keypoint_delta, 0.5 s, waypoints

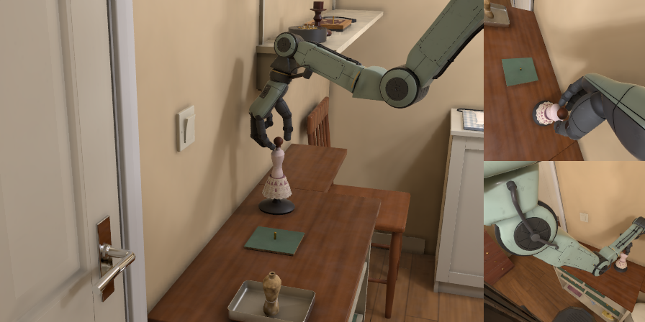R 106 502 1688, 32 94 13, -88 35 -33, 34, tips 20 29 148, 31 83 150, 8 83 150, -13 49 79. Camera 713, 0 32 95, 100 -1 0

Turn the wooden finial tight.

R520500478436501570484500516t500500500i500500500m500500500r500500500
